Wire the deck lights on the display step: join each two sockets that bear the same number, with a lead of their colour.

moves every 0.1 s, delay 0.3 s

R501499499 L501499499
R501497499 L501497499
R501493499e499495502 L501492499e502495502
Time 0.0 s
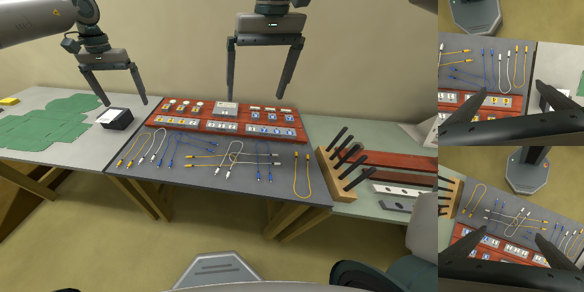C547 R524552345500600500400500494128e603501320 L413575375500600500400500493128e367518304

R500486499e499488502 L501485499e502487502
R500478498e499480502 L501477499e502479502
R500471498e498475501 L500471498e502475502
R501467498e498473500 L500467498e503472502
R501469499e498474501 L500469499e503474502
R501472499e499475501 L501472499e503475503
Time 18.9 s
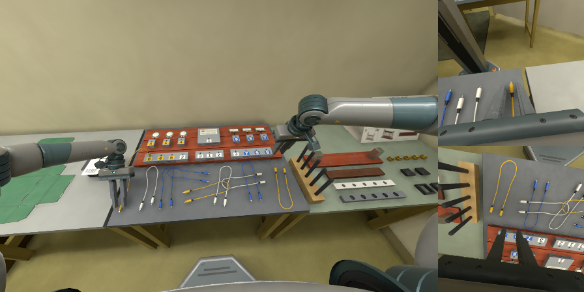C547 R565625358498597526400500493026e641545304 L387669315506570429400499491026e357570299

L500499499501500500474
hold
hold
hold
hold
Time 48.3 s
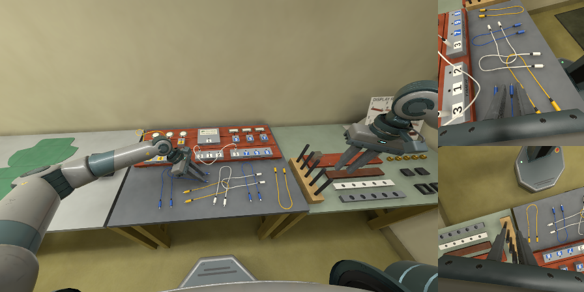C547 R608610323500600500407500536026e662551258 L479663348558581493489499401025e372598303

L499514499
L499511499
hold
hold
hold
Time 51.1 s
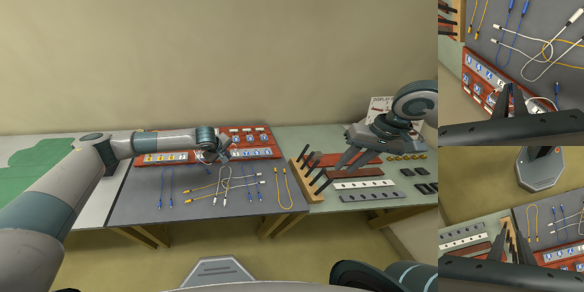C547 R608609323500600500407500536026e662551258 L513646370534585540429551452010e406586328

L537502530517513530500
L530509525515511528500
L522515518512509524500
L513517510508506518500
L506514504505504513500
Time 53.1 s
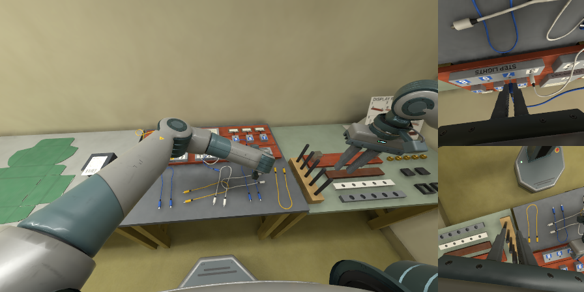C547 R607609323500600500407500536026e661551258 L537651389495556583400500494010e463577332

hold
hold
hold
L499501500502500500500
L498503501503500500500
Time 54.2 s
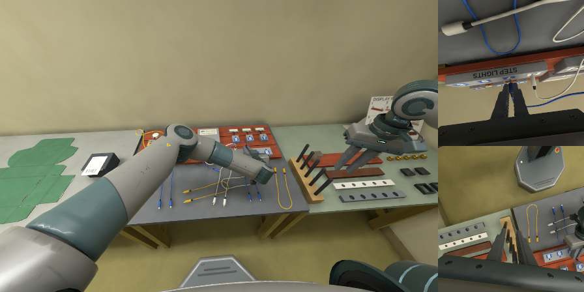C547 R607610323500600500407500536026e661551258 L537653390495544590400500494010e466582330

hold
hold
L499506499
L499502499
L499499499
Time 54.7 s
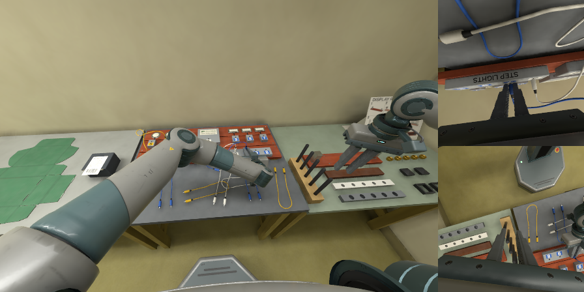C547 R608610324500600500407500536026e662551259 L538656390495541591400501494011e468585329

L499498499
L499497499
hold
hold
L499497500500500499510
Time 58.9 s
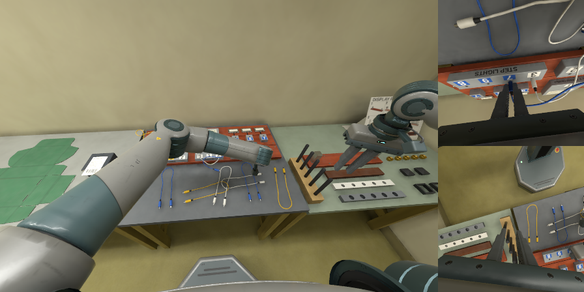C547 R608610323500600500407500536026e661551258 L537654391496566575400502493010e461578332

L498501500
L498499500
L498497500
hold
hold
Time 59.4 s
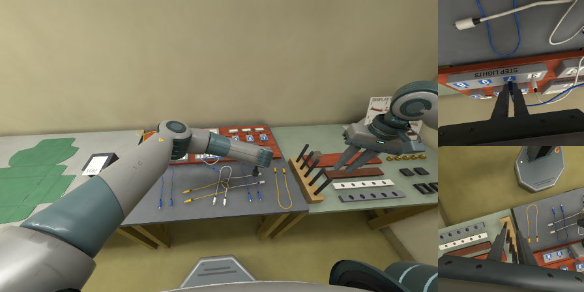C547 R608610324500600500407500536026e661551259 L537655391495565576400501492010e462579332

hold
hold
L498497499501500500515
hold
hold
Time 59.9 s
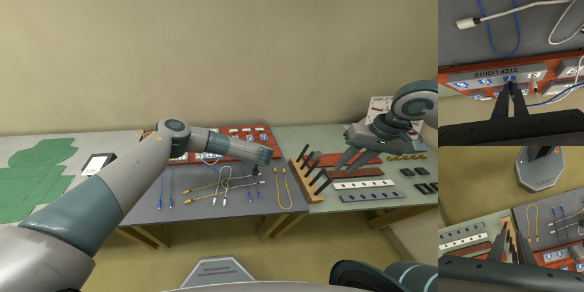C547 R607610323500600500407500536026e661551258 L537655390495567574400501492010e461578332

hold
L500499497
L500493490
L501486479499499498500
L502476465494495492500
L501469455489491486500
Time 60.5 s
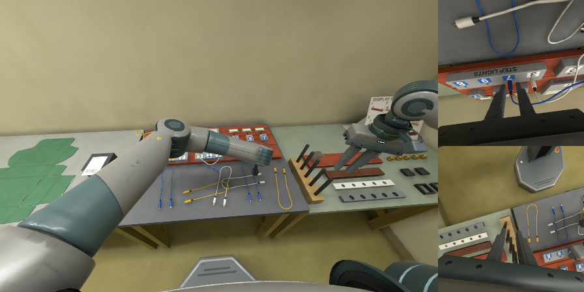C547 R608610323500600500407500536026e661551258 L537654391495566575400501492025e461578332

L490474456484486480500
L476486462480482477500
L464501472478479476500
L457509480476477477500
L455514485475475479500
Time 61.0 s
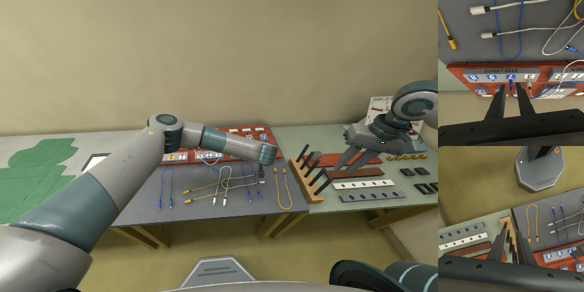C547 R607610323500600500407500536026e661551258 L537646377498574567402513483025e455574334

L454516488475475480500
L455518489474474482500
L454519490474474484500
L456520491474473487500e460527484
L457522492474474489500
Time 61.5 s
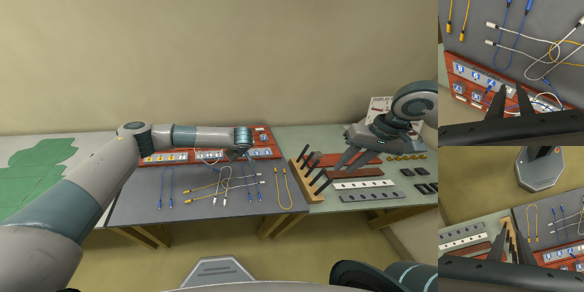C547 R608610323500600500407500536026e662551258 L521649369507592539421529446025e431582334

L463522493476476492500
L469521495479480494500
L478517496484485496500
L484513497488489498500
L491507497
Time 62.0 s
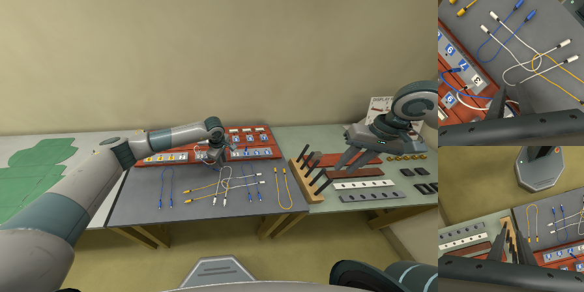C547 R608610323500600500407500536026e662551258 L503658366516598507453514413025e413593327

L496503498497497500500
hold
hold
hold
hold
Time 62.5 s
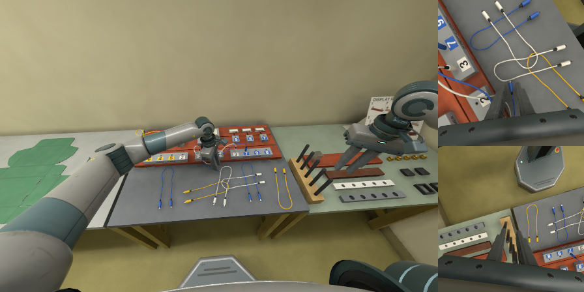C547 R608610323500600500407500536026e662551257 L497663365519598493468500405025e411597325

hold
hold
L500500499
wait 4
L499505500
L499511500
L498517500500499499500
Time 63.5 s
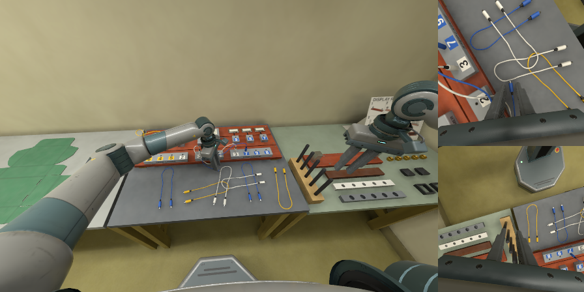C547 R608610323500600500407500536026e662551258 L497664365519598493468500405025e411597325

L499518499
L498515499
L499511499
hold
hold
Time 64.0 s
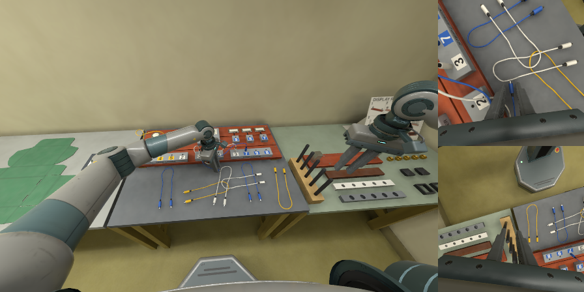C547 R608610323500600500407500536026e662551258 L497669365520598493469500405025e411599324

hold
L499499499500500500474
hold
hold
hold
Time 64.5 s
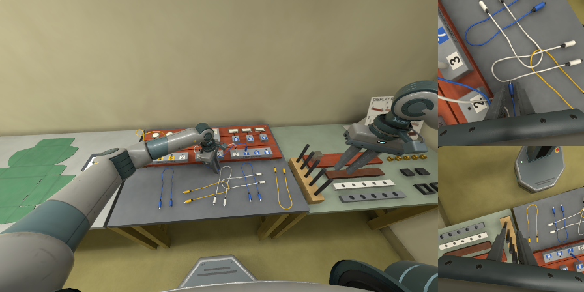C547 R608610323500600500407500536026e662551258 L497672365520598493469500405025e411600323

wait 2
L499494499501504501500
L498489498502509501500
L496486498503519502500
L494486497504527502500
L492487497505534503500
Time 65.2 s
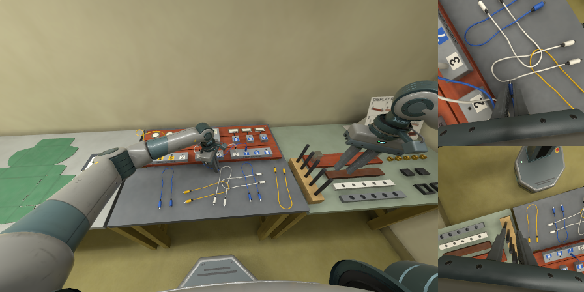C547 R608610323500600500407500536026e662551258 L497671365519598493467500406010e412600324

L489488496505537504500
L487491495504539504500
L485492495503539504500
L484495495502539503500
L484495495502539503500
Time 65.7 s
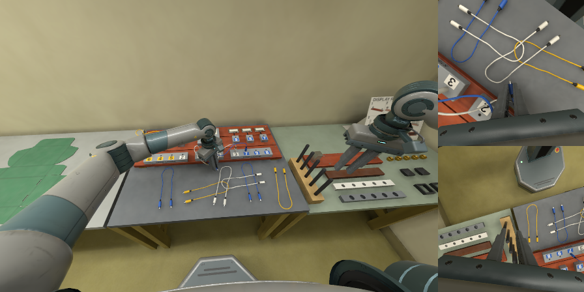C547 R608610323500600500407500536026e662551258 L494666365514599493435504424011e411594326

L484497495501540503500
L484498495500540503500
L483500496500540503500
L483501496499539503500
L483502496499539503500
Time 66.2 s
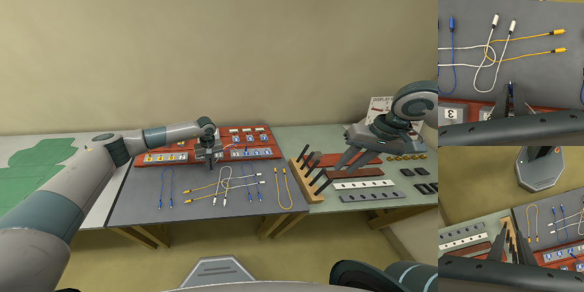C547 R608610323500600500407500536026e662551258 L488664363504600492403501477011e410588328

L484503496498539503500
L486506496497539503500
L488508497496539503500
L490510498496538502500
L492510498495536502500
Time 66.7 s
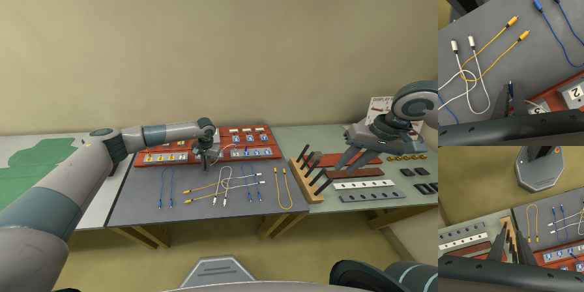C547 R608610323500600500407500536026e662551258 L481665362494599491406498534011e410584330

L495510498496531502500
L496508498496526502500
L497506499497520501500
L498504499498514501515
L499502499499508500500
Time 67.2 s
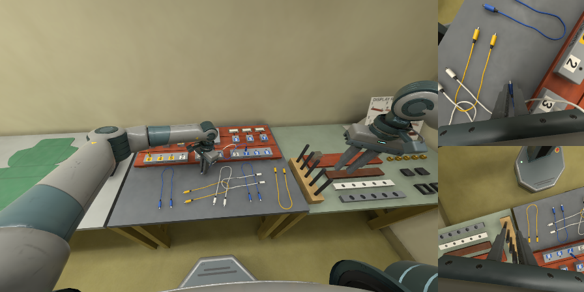C547 R608610323500600500407500536026e662551258 L478669361486598489432498573011e413583331

hold
hold
hold
hold
hold
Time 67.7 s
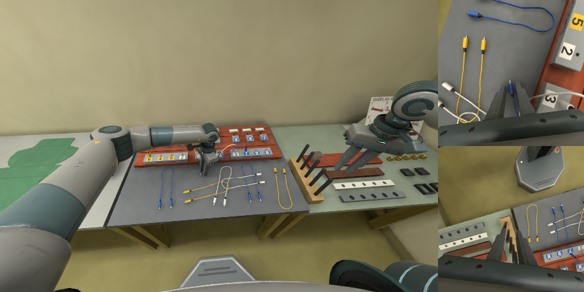C547 R608610323500600500407500536026e662551258 L477671361483598490448500586026e415583331

hold
R497499499 L499498499
R488503501499501501500 L495490496501497500500
R475507505497503503500 L489479492502493500500
R456514511495505506500e489489541 L476465484504484500500e465487494
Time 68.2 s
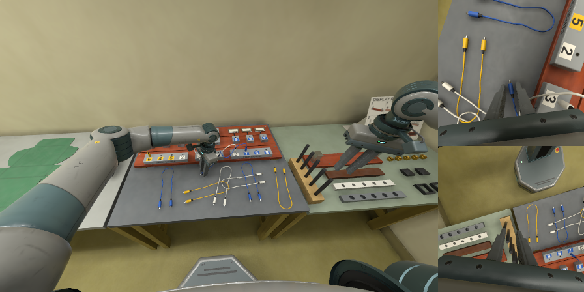C547 R608610323500600500407500536026e662551258 L477671361483598490448500586026e415583331

R440519516494507508500 L464456476505475499500
R429522519493509509500 L453451469506468499500
R423524519492509509500 L447451465507465499500
R422525519491509510500 L444452462507464499500
R422526519491509510500e463501567 L443453461506463499500
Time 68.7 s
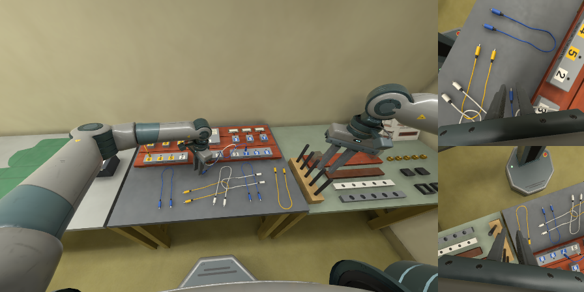C547 R593615327493600495409496542026e659548269 L469660356485599491432496574026e404579329

R423526519491510510500e461504563 L443455461505463498500
R423527520491510509500e456508562 L442456462504463498500
R423527520491510509500e453514559 L441457462504463498500
R422528520490509509500e452520555 L441457462504463497500
R423527521490509509500e450523551 L442457462504463497500
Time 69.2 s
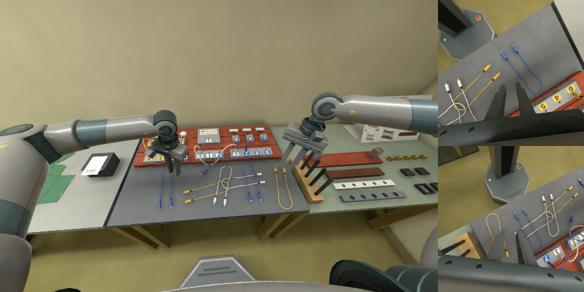C547 R562626336479596483417491555026e646546296 L447640341491600496405493529026e375570317

R423528521490509509500 L443459463503463497500
R424529521490509509500 L449464467502467497500
R424529521490509509500 L456469472501472497500
R425530521489509509500e441538534 L467476479501479498500
R425531521489509508500 L477483485500485499500
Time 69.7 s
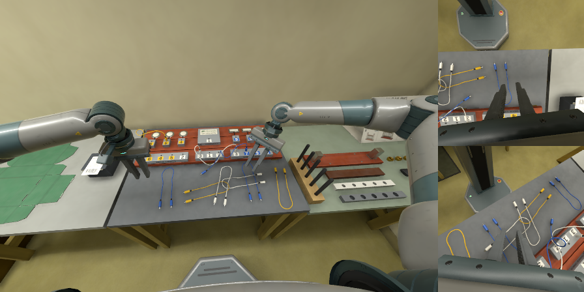C547 R530638345465590472426491566026e627553320 L423623327497600499403497477026e350560293

R427532521489508508500 L487490491500491500500
R429532520489508508500
R436531518490507507500
R445528515491506506500
R459522512494505505500
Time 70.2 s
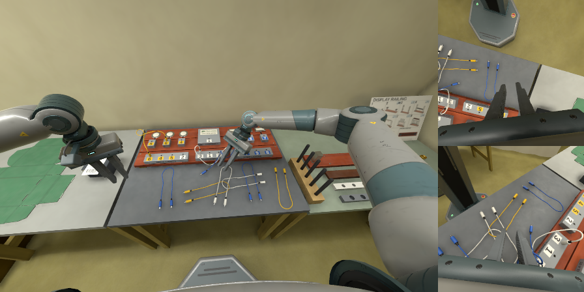C547 R500651355452580463435496576026e603569334 L411615320500600500412500452026e340556275

R471516508496504504500
R485509505
hold
R499501500500501500500
R500499499
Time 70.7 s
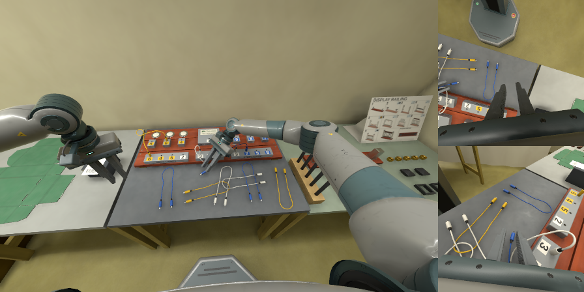C547 R480661360444571458440500580026e582584338 L411615319500600500412500452026e340555274

hold
hold
hold
R502499499
R503499499 L503499499
R503499499
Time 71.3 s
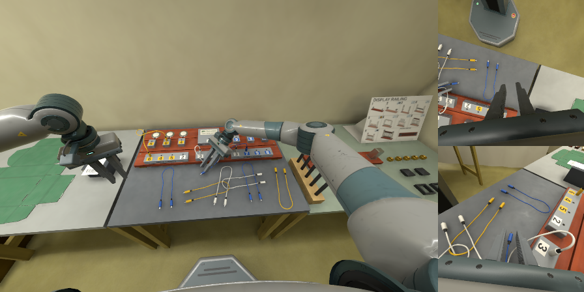C547 R479662361443571458441500581026e580586338 L411615320500600500412500452026e340555274

hold
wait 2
R500500499502503497500
R499502499504506494500
R498505499507509490500e501478506
R498508499508510489500
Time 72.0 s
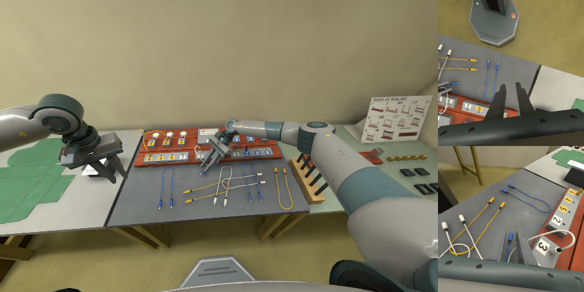C547 R479662361443571458441500581026e580586338 L411615320500600500412500452026e340556274

R498512499507509490500
R499516499505507493500
R500515500
R501512499
hold
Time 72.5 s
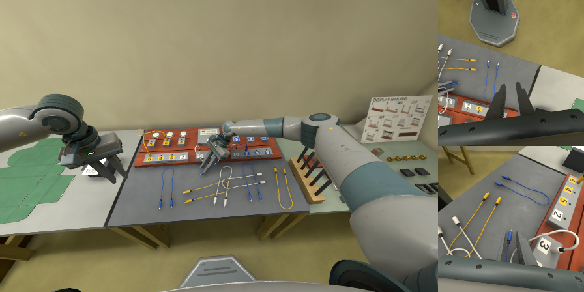C547 R478665361449581471451500587026e581578340 L411615320500600500412500452026e340556275

hold
hold
R500499499500500500474
hold
hold
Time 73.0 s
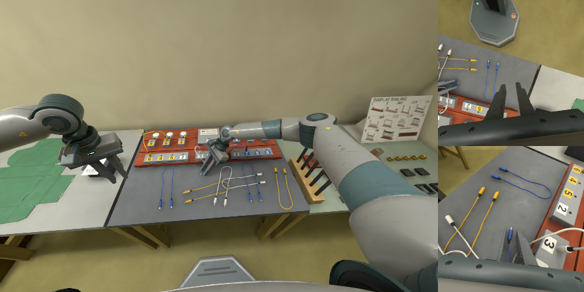C547 R478670361450583474454500589026e580579340 L411615320500600500412500452026e340556274

hold
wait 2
R505490501502499501500
R510478503505497501500
R520461508512493502500
R530449513519489503500
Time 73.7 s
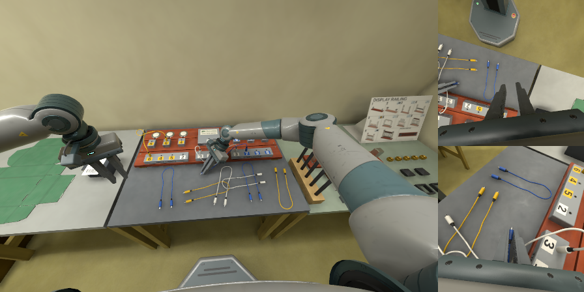C547 R478670361450583474454500589010e579579340 L411615320500600500412500452026e340556275

R542444519525485503500e547454493
R551444523528483502500e552456487
R559451526529482501500e554461482
R565457528530482500500e556468476 Le500498501
R568466530530482498500
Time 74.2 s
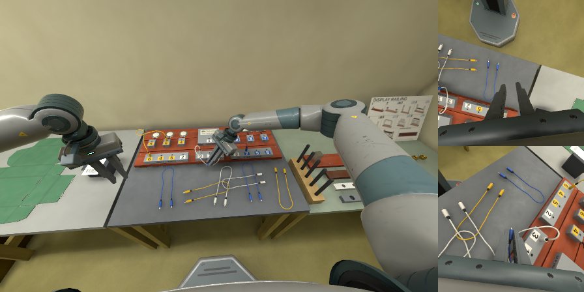C547 R489652366450586487443478579010e591566339 L411615320500600500412500452026e340555274

R570470532530482496500 L501498499
R570477535529482494500
R569481538529482493500
R567487541529482491500e535496473
R566490543529482490500e530496475
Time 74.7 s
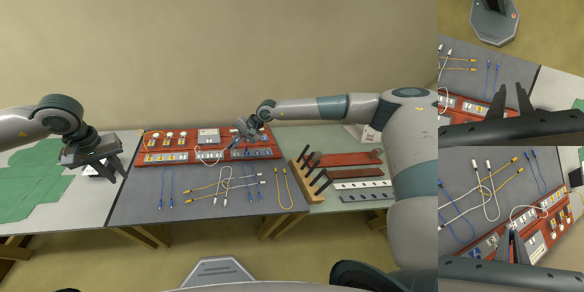C547 R516637379452587513425452546010e615553329 L411615320500600500412500452026e340555274

R564495545529483488500
R563499547529484487500
R560505549529484485500
R558511549528484484500
R555519547527485483500
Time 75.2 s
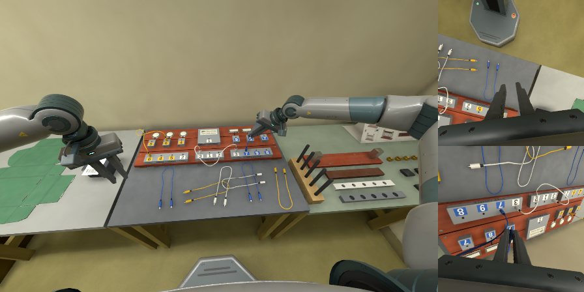C547 R543632396458583536412453503010e630551316 L411615320500600500412500452026e340555274

R550528543526487482500
R539536533523489483500
R526539522519491485500
R514535511514493489500
R505527504510495492500
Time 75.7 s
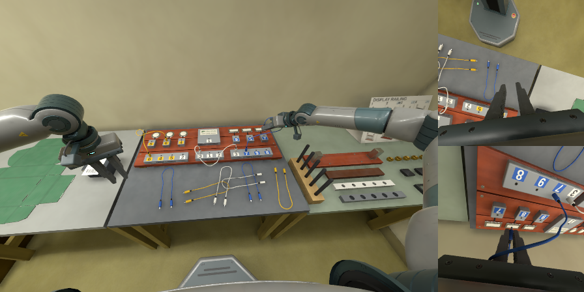C547 R567640416466574558407481470010e635557312 L411615320500600500412500452026e339555274

R501516500
R499507499503499498500
hold
hold
R500499499
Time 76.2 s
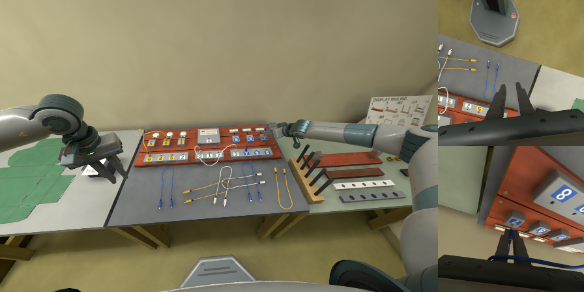C547 R572652420470567568408500460010e634568311 L411615320500600500412500452026e339555274

L500499499
hold
hold
R499498499
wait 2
R497500499506500502500
R497501500510500504500
R499503499510500504500
R501502500
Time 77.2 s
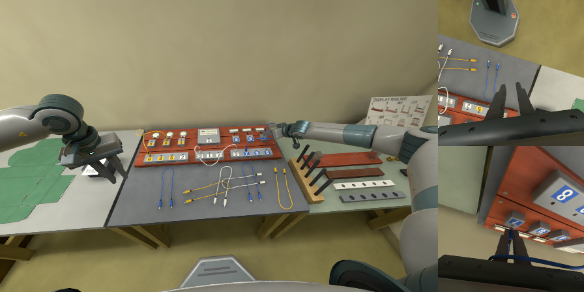C547 R572652421471567568408500460010e635569311 L411615320500600500412500452026e340555274

R501503499
R500506499
R499509499
R499511499
R500516498
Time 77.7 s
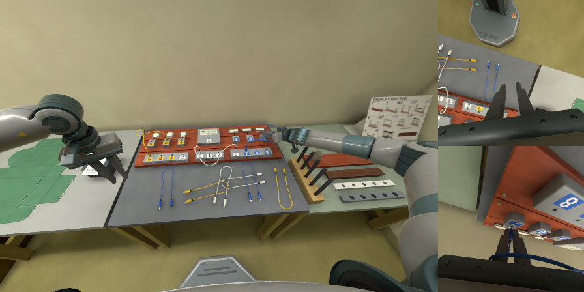C547 R571653421468559574408501460010e636578306 L411615320500600500412500452026e339555275

R500520498
R500518498
R500515496
R501510495
R500505496e499496503
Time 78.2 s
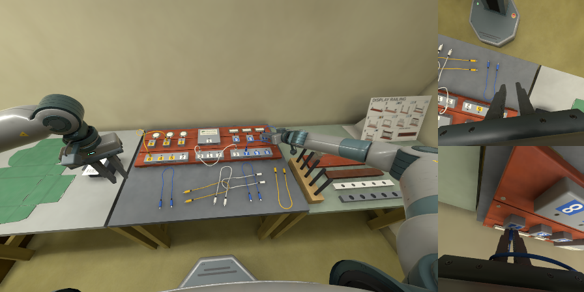C547 R571655422468557576408501460011e636582306 L411615320500600500412500452026e340555275

R500502496
R500501496
R500500496
hold
hold
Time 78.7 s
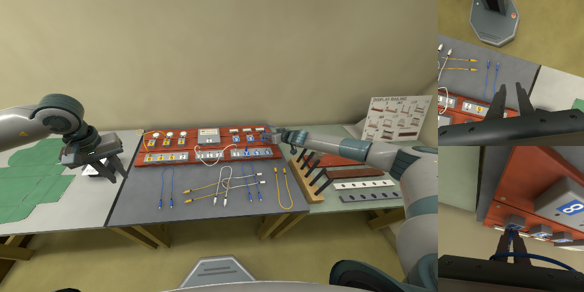C547 R571655422468558575408501460010e636582306 L411615320500600500412500452026e340555275

R500500496499500500510
R500500496499500500508
R500499498
R499499500497500499500
R499499500495499498500
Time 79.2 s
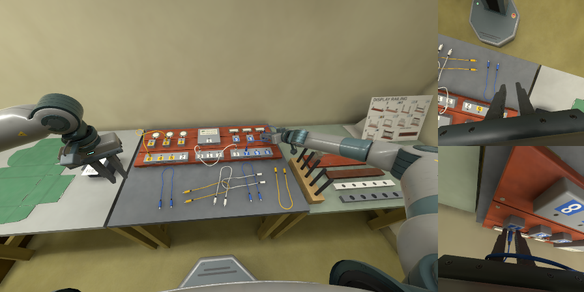C547 R571656421468559574408501460020e636581305 L411615320500600500412500452026e340555274

R499497501491499496500
R500496501489499495500
R500496501490499496500
R500497499492499497500
hold
